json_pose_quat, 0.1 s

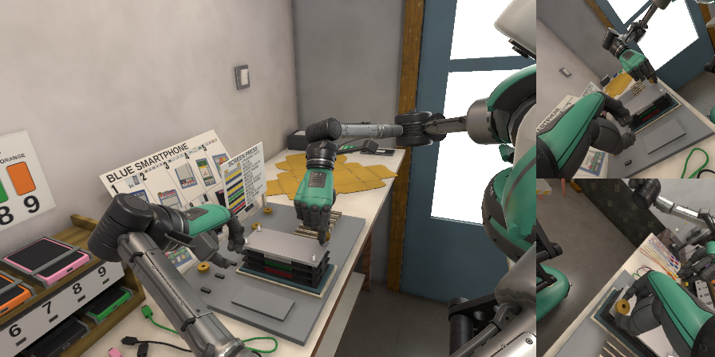R 402 12 117, 0 1 -100, -17 98 1, 13, tips 15 27 124, 15 65 126, 7 45 63, -10 43 56, -22 42 51. L 505 200 166, 0 -35 -94, 1 94 -35, 17, tips 15 -31 125, 23 -63 125, 6 -63 125, -10 -41 66, -21 -39 59. Base. Camera 198 558 494, 47 -79 -38, -87 -48 -9
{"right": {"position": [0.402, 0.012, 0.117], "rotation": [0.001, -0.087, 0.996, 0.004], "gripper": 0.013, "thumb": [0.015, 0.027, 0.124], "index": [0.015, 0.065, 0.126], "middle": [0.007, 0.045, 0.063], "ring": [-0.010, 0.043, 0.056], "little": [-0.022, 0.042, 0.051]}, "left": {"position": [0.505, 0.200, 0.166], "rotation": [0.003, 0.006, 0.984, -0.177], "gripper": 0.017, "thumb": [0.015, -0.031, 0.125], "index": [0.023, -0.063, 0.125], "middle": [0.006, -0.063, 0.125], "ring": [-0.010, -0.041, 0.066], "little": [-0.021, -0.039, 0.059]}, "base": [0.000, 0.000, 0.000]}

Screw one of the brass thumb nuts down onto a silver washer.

{"right": {"position": [0.403, 0.010, 0.117], "gripper": 0.000, "thumb": [0.016, 0.039, 0.121], "index": [0.016, 0.054, 0.123], "ring": [-0.010, 0.042, 0.057]}, "left": {"position": [0.505, 0.201, 0.166], "middle": [0.006, -0.062, 0.125], "ring": [-0.010, -0.040, 0.065], "little": [-0.022, -0.040, 0.059]}, "base": [0.000, 0.000, 0.001]}
